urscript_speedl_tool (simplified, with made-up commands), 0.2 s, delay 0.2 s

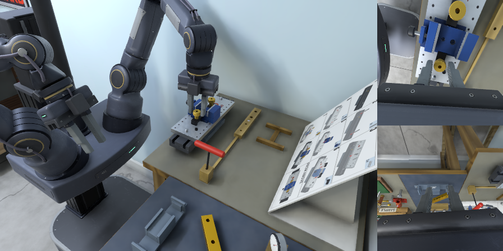R -211 387 441, 44 87 -22, 44 0 90, 30. L 35 440 662, 0 100 -1, 92 -1 -38, 30. Base. Camera 547, 1 60 80, 100 -2 0

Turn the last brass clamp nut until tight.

right: speedl(in_tool([0.000, 0.000, 0.000, 0.00, 0.00, 0.00]), a=5)
right: rq_move(185)
left: speedl(in_tool([0.001, 0.001, 0.002, -0.01, 0.02, -0.65]), a=5)
left: rq_move(252)
set_base([0.000, 0.000, 0.00])
